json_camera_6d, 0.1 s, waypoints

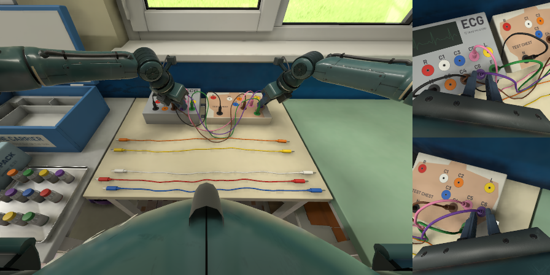R 232 -142 612, -23 28 93, 87 -37 32, 21. L -95 -123 569, 25 28 93, 86 38 -34, 20. Base. Head 0 49. Camera 430, 0 -66 -75
{"right": {"position": [0.232, -0.142, 0.612], "rotation": [-0.435, -0.887, 0.156, 0.870, -0.370, 0.325], "gripper": 0.021}, "left": {"position": [-0.095, -0.123, 0.569], "rotation": [0.453, -0.880, 0.146, 0.857, 0.384, -0.343], "gripper": 0.020}, "base": [0.000, 0.000, 0.000], "head": [0.001, 0.850]}

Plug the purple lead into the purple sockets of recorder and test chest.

{"right": {"position": [0.242, -0.154, 0.583], "rotation": [-0.435, -0.887, 0.156, 0.870, -0.370, 0.325], "gripper": 0.021}, "left": {"position": [-0.105, -0.135, 0.540], "rotation": [0.453, -0.881, 0.136, 0.858, 0.389, -0.336], "gripper": 0.021}, "base": [0.000, 0.000, 0.001], "head": [-0.001, 0.848]}
